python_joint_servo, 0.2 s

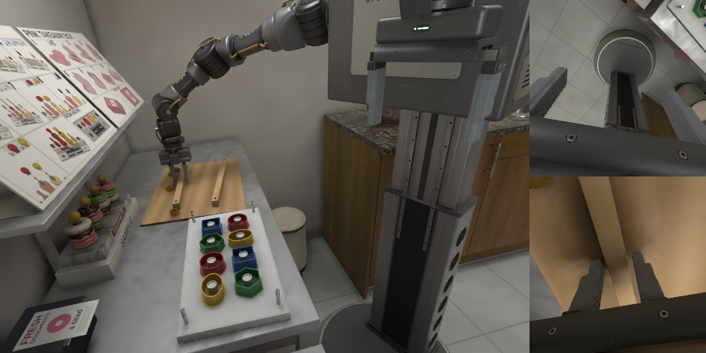R joints 61 71 -103 57 -51 13 19, 363 -716 40, 0 0 -100, -88 47 0, 34. L joints 139 17 -115 143 -48 22 -146, 322 138 396, 0 0 -100, 0 -100 0, 110. Torso joints 894. Base. Camera 681 302 506, -52 -73 -44, -79 61 -8
right.servo_j([1.064, 1.244, -1.790, 0.988, -0.882, 0.224, 0.336])
right.gripper.move(0.034)
left.servo_j([2.427, 0.297, -2.009, 2.504, -0.832, 0.376, -2.546])
left.gripper.move(0.110)
torso.move(0.894)
base.move(0.000, 0.000, 0.000)

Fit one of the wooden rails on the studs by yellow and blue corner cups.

right.servo_j([1.041, 1.228, -1.790, 0.966, -0.862, 0.232, 0.339])
